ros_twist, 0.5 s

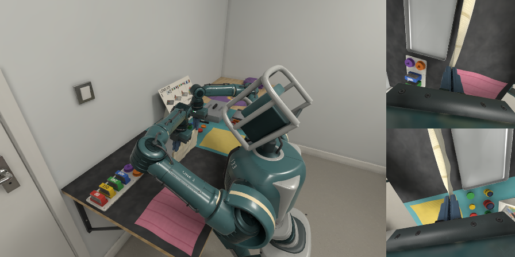R 420 -256 168, 0 0 -100, 100 -3 0, 3. L 422 -44 162, 19 0 -98, -98 2 -19, 2. Base. Camera 21 581 716, 38 -77 -51, -89 -46 2

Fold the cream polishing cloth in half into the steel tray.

right_twist: {linear: {x: 0.109, y: 0.002, z: -0.002}, angular: {x: 0.00, y: 0.01, z: 0.03}}
right_gripper: {position: 0.005}
left_twist: {linear: {x: 0.097, y: 0.000, z: -0.004}, angular: {x: 0.01, y: -0.17, z: 0.04}}
left_gripper: {position: 0.001}
cmd_vel: {linear: {x: 0.000, y: 0.000}, angular: {z: 0.000}}
